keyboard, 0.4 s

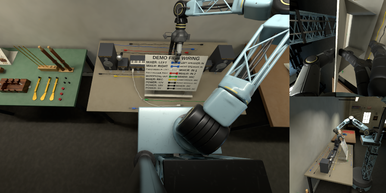R 213 730 560, -2 79 -61, 2 61 79, 0, tips 0 -10 175, 30 95 176, 0 10 177, -30 101 174. Base. Head 0 69. Camera 1112, 0 93 36, 100 0 0

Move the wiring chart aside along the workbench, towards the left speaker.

> d22 r24 s7 ring 0 -2 1
